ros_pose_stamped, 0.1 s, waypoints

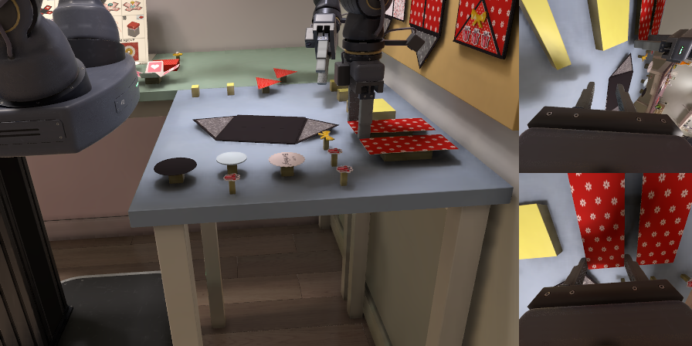R 614 -145 31, 0 0 -100, 0 -100 0, 67. L 586 81 75, -20 -68 -71, -20 -68 71, 40. Camera 399 -920 313, 3 90 -43, 100 -6 -4
right_pose: {position: {x: 0.6135, y: -0.1450, z: 0.0314}, orientation: {x: -1.000, y: 0.002, z: 0.000, w: 0.002}}
right_gripper: {position: 0.0672}
left_pose: {position: {x: 0.5859, y: 0.0810, z: 0.0748}, orientation: {x: 0.914, y: -0.129, z: -0.054, w: 0.380}}
left_gripper: {position: 0.0400}

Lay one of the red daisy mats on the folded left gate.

right_pose: {position: {x: 0.6115, y: -0.1448, z: 0.0341}, orientation: {x: -1.000, y: 0.002, z: 0.000, w: 0.002}}
right_gripper: {position: 0.0582}
left_pose: {position: {x: 0.5867, y: 0.0815, z: 0.0747}, orientation: {x: 0.916, y: -0.129, z: -0.054, w: 0.376}}
